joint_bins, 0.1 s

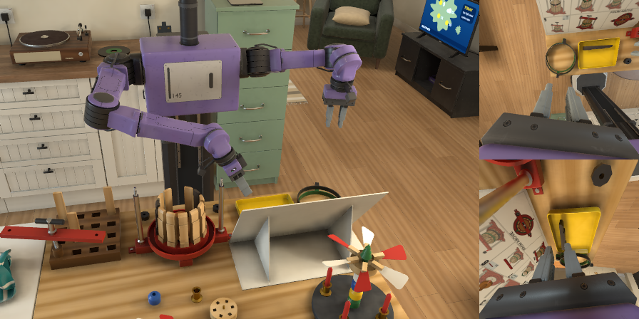R joints 91 17 75 99 -87 -54 8, 463 111 140, 18 46 -87, -98 -3 -22, 23. L joints 116 84 84 110 -28 -137 -117, 419 409 333, 0 -1 -100, -28 -96 1, 28. Torso joints 796. Base. Camera 1557 -207 1019, -80 22 -56, 24 97 3

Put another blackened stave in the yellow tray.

139 137 132 135 147 115 110 61 126 126 133 126 133 122 132 76 123 128 128 128
